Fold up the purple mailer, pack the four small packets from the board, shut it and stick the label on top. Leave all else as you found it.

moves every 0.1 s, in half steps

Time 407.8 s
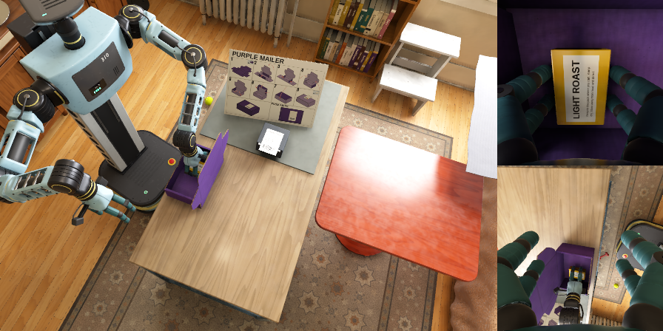C565 R413744321525597492408526529086t519449631i519551631m481551631r481449631e339731332 L464823395516598494464500407059t519538630i519463631m481463631r481538631e466742467

Lt500502500m500497500r500502500
Li500499500
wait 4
L503504497
hold
hold
L503474497
L503440497
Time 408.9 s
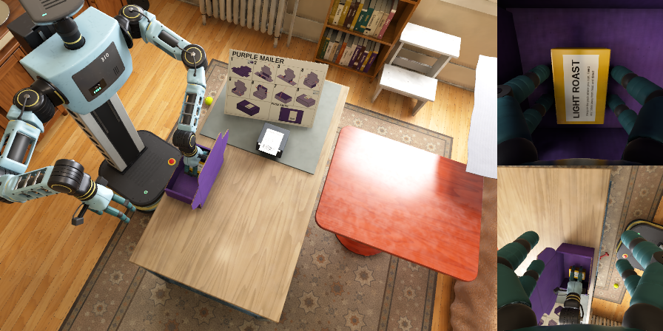C565 R413744321525597492408526529086t519449631i519551631m481551631r481449631e339731332 L464822395516598494464500407063t519540630i519461631m481460631r481540631e466742467

L503390497
L506354500500498500500t500505500i500494500m500494500r500505500e525408529
L510336510496488499500t500517500i500482500m500483500r500517500
L518334522490478499500t500518500i500481500m500481500r500519500
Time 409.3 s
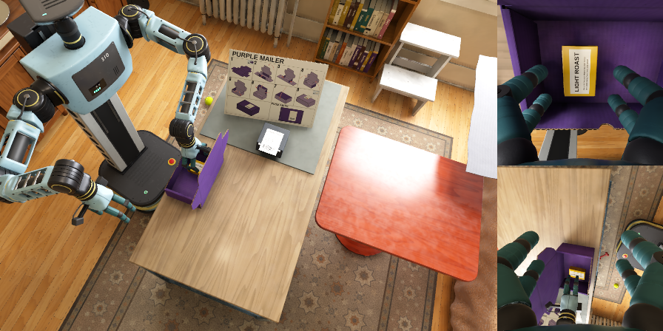C565 R413744321525597492408526529086t519449631i519551631m481551631r481449631e338731332 L464805395517598493465499406068t519542630i519458631m481458631r481542631e469731471

L526342539486470498500t500514500
L534350551483464498500
L540358568482460499500
L546368582480458501500m500499500r500501500
